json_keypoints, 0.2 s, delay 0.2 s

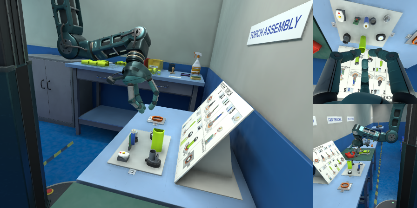R 359 -230 160, 30 -17 -94, 76 64 13, 23, tips 0 -20 151, 17 10 151, -17 10 151. Base. Camera 197 -768 361, 34 89 -31, 94 -32 11
{"arm": {"points": [322.7, -209.4, 272.4, 342.7, -243.4, 157.0, 375.0, -216.3, 162.5], "thumb": [0.0, -20.0, 151.4], "index": [16.8, 9.7, 150.8], "middle": [-16.7, 9.7, 150.8]}, "base": [0.0, 0.0, 0.000]}

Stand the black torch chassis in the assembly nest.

{"arm": {"points": [337.0, -258.1, 244.6, 346.6, -292.1, 127.2, 375.6, -251.2, 128.5], "thumb": [0.0, -23.3, 152.3], "index": [20.5, 11.1, 152.1], "middle": [-20.4, 12.1, 152.1]}}
